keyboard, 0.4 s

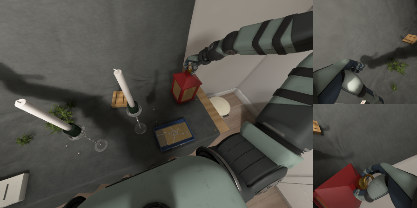R 180 455 483, 0 100 -1, -39 1 92, 38, tips 13 15 104, 20 65 106, 6 66 105, -9 34 52. L -643 166 88, 0 100 0, 15 0 -99, 81, tips 13 10 103, 18 -89 104, 3 -90 105, -11 -90 102. Base. Head -20 59. Camera 687, 0 86 51, 100 0 0

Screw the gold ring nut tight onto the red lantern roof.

R> w1 q48 thumb 0 -1 0 middle 0 -1 0 ring 0 0 1 L> w1
